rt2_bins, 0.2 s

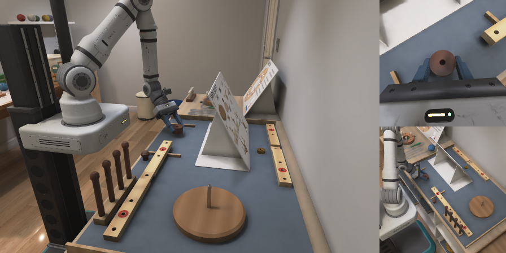R 393 182 48, 62 -36 -70, -50 -86 0, 50. Base. Camera 663 -794 480, -20 90 -39, 98 21 -1

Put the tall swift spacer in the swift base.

0 138 107 146 128 128 121 162 128 128 128
